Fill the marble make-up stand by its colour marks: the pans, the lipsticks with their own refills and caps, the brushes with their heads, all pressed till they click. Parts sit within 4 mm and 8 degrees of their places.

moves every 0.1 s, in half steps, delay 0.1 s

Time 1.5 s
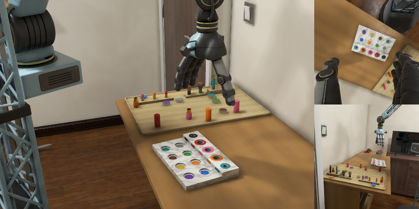C524 R531605515499600500436500577152t500408676i530590678m500590678r470590678e444460515

hold
Ri500503499r500503499
Ri500513494r500513494
Ri500520490r500520490
Ri500527483r500527483
Ri500521485r500521485
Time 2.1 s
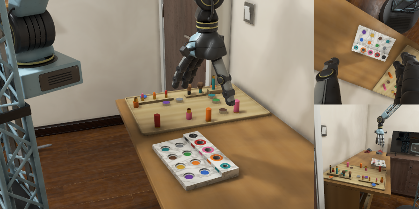C524 R531605515499600500436500577152t500408676i530606671m500590678r470606671e444460515

Ri500514489r500514489
Ri500507494r500507494
hold
hold
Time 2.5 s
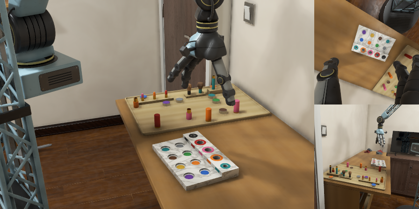C524 R531605515499600500436500577152t500407676i530624657m500590678r470624657e444460515

R499496504500502500500t500504500m500497500
R502492511500504500500t500507500m500493500
R506490523500510500500t500510500m500490500
R509490537500518500500t500510499m500490499
R512492557500526500500t500509499m500490499
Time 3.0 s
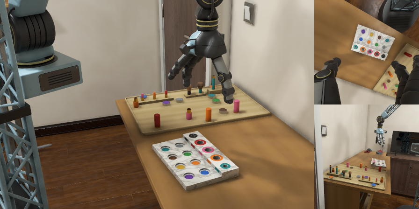C524 R532604517499600500439500579145t500414676i530624657m500583679r470624657e444460517

R515494571500532500500t500508500m500490500
R517498582500538500500t500507500m500490500
R518502584502540501500t500506500m500489500
R518504587503540499500t500507500m500489500
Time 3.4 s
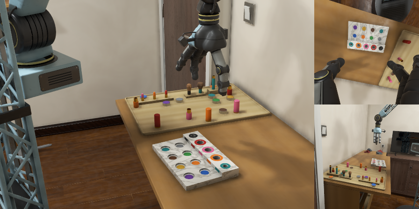C524 R535602531499600500458500591122t500425676i530624657m500570678r470624657e447458525

R518504587501540498500t500507500m500489500
R518506587500540500500t500508499m500489500
R520506588500540500500t500509500m500489500
R521510587503540499500t500509500m500489500
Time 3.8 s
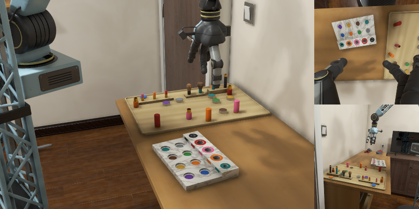C524 R538603548500600500486500599100t500432676i530624657m500556678r470624657e453458534

R519510586501540498500t500509500m500488500
R518512584500540500500t500509500m500488500
R518512587500540500500t500509500m500488500
R518514587503540499500t500509500m500490500
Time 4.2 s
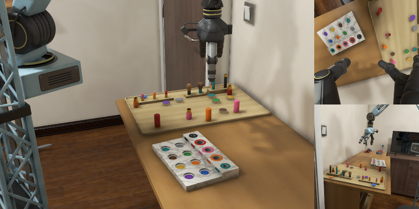C524 R542605566500600500515500599076t500442676i530624657m500542678r470624657e459460544

R518512587501540498500t500510500m500495500
R518514587501540498500t500511500m500497500
R518518587500540500500t500511500
R519520586501540498500t500512500e531520547
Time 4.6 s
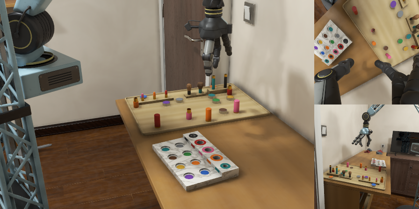C524 R546608584500600501543499590057t500453676i530624657m500533678r470624657e464462555

R519520586501540498500t500504499i500499501m500492498r500499501e528522548
R519520586501540498500t500514497i500494505m500476493r500494505e526522554
R518522587500540500500t500502500i500501500m500501501r500501500
R518526587501540498500t500504500i500501499m500502501r500501499
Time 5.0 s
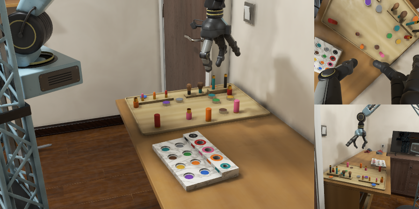C524 R550612601501600501567499574037t500464675i530623658m500524676r470623658e470467566

R518530587501540498500t500499501i500503497m500513503r500503497
R517532586501540498500
R518534587501540498500i500501499r500501499
R519542586501540498500
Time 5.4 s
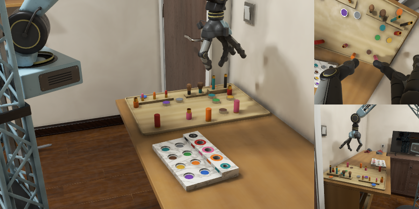C524 R554618619501600500586499552040t500466676i530624657m500530678r470624657e476473580

R518550584501540498500
R515558578501536498500
R514562565501530498500
R510558543501520498500
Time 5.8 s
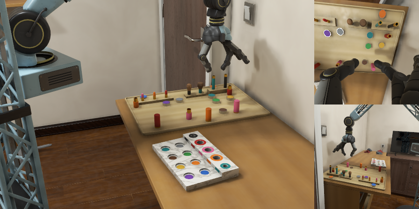C524 R557628636501600500597499526042t500466676i530625656m500532678r470625656e481482594

R506548523501510498500
R502532508501504498500
R499516502
R500506500
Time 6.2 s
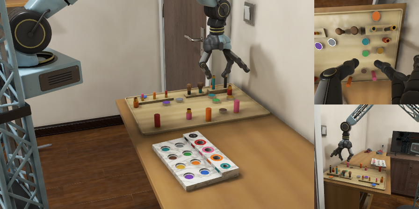C524 R559638642501600500599499516042t500466676i530625656m500532678r470625656e484490601

hold
hold
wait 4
R499514494500502500500
R496526488
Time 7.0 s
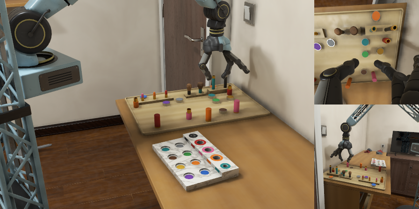C524 R559639642502600500599498516042t500466676i530625656m500532678r470625656e485490601

R497534483499502502500
R498532484500502500500
R500526490
R499522494
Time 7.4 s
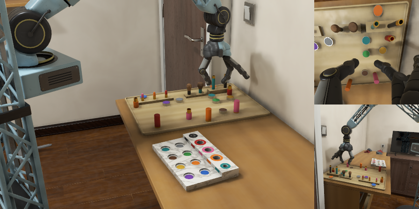C524 R558645639501600500599499514042t500466676i530625656m500532678r470625656e487493601

R498526499
R500538500
R500552500
R500560500
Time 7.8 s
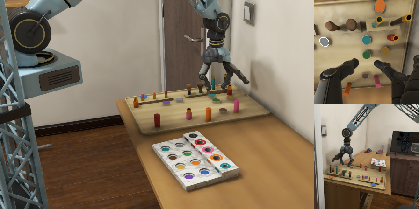C524 R558651639502600500599498514042t500466676i530625656m500532678r470625656e489496602

R500556500
R500548500t500501500m500499500
R498532499t500505500m500496500
R498520499
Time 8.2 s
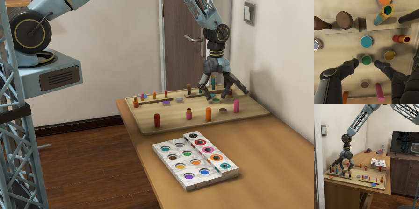C524 R558662639501600500599499514042t500466676i530625656m500532678r470625656e493504604

R500508500t500505500m500496500
Rt500505500m500496500
Rm500496500
Rt500504500m500496500
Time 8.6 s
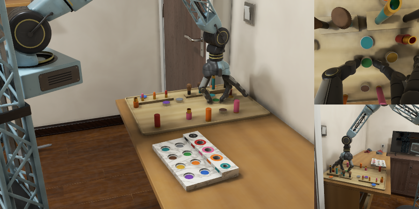C524 R558665639501600500599498514033t500471676i530625656m500527678r470625656e494505605

Rt500502499i500499501m500497499r500499501
Rt500505498i500496504m500492497r500496504
R500502500t500509497i500493506m500486495r500493506
R500494500i500493506r500493506
R499482497t500510497i500492506r500492506
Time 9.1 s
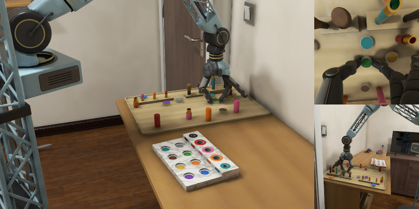C524 R558665639501600500599499514029t500472675i530620661m500524677r470620661e494505604

R497462491500504500500i500492506r500492506
R493446481500508500500i500492506r500492506
R486434459500516500500i500492505r500492505
R476434436500524500500i500492505r500492505
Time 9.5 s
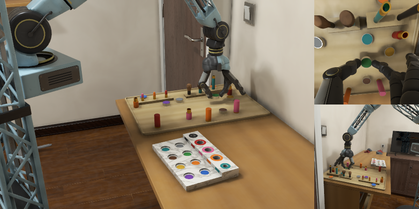C524 R557656636502600500599498510028t500473675i530611668m500524677r470611668e491500603

R469442414500532500500i500492505r500492505
R466452404499538502500i500492505r500492505e469438450
R463462398499540502500e471446449
R463470398501540503500e471452457
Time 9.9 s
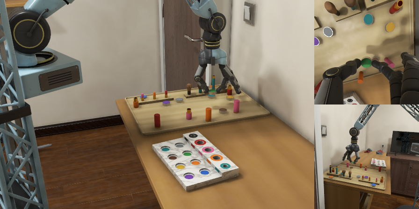C524 R551645619502600500599498487028t500473675i530601674m500524677r470601674e484486595

R463476398502538501500e472460462
R463482398499538502500e477464463
R464486396499540502500
R464488396499540502500
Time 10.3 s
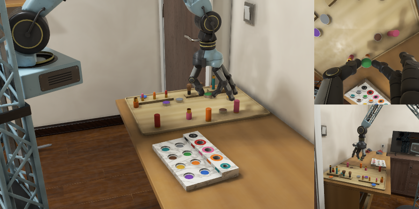C524 R543641598502600500592498460028t500473675i530599675m500524677r470599675e478477586

R463494398499540502500
R463496398499538502500
R463500398500538500500
R462502395500540500500
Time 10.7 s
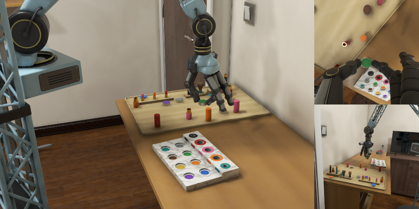C524 R536639577501600499577499436028t500473675i530599675m500524677r470599675e475472578

R461506397499540502500
R463508398497540501500
R463514398497538501500
R461520397499538502500
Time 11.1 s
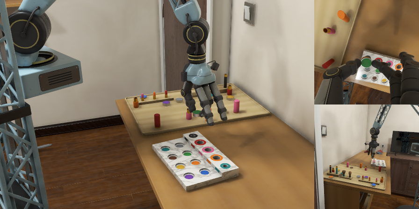C524 R528641556501600499555498417028t500473675i530599675m500524677r470599675e474470569

R465528399500538500500
R465536402500538500500
R469544417500532500500
R476548436500524500500
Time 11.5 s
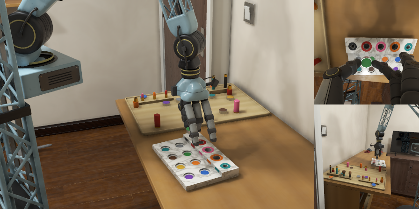C524 R521647535500600499531499405028t500473675i530599675m500524677r470599675e477472558

R485544461498514499500
R492534483498508499500
R496520495
R498510499
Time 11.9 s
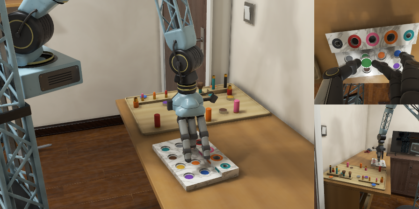C524 R519655528500600499522499402028t500473675i530599675m500524677r470599675e482478550

R501504498
hold
hold
hold
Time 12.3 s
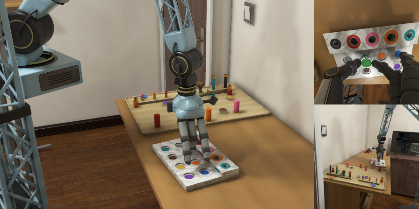C524 R519656528501600498522498402028t500473675i530599675m500524677r470599675e483479549

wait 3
R498502503
R498506506502500501500
R498508506
R499510504
R498512503
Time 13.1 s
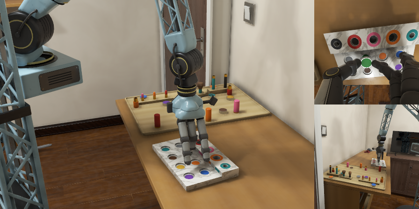C524 R518657529500600499522499402028t500473675i530599675m500524677r470599675e484479549

R498514503
R499514502
R500512500t500507498m500491497
R501508498t500502499m500497499
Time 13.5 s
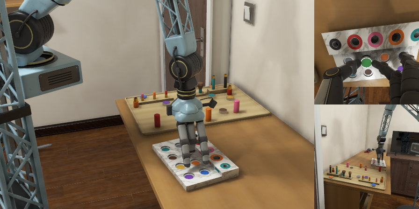C524 R518660529500600499522499402028t500473675i530599675m500524677r470599675e485481548

R501506498t500499500m500501500
hold
Rt500499500
Rt500499500m500501500
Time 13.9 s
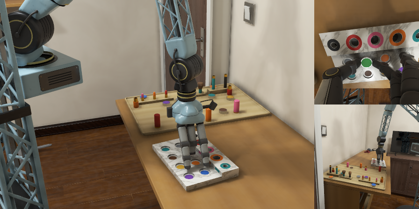C524 R518661529500600499522499402031t500472675i530599675m500526677r470599675e486483548

Rt500497500m500503500
Rt500497500
Rt500497500i500508495r500508495
Ri500515491m500502500r500515491
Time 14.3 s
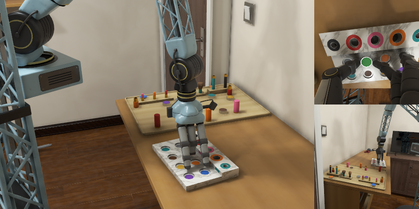C524 R518661529500600499522499402036t500469675i530599675m500528677r470599675e486482548

Ri500516490r500516490
R500498500t500499500i500514490r500514490
R501488498499500502500i500509493r500509493
R502478494i500507494r500507494
